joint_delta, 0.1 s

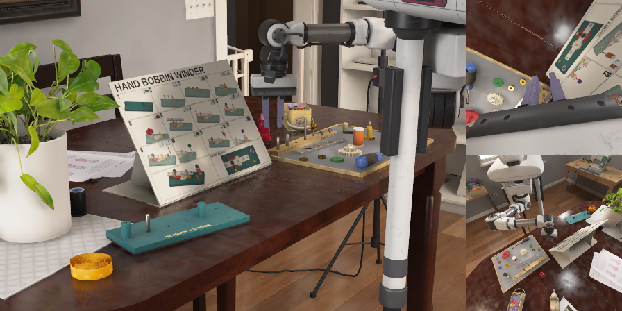R joints 31 105 -80 116 -73 91 -76, 609 211 124, 1 1 -100, 29 96 1, 22. Torso joints 660. Base. Camera -1139 999 583, 90 -35 -27, -37 -93 -1

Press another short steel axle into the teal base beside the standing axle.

R545488491464484508448500 B500500500
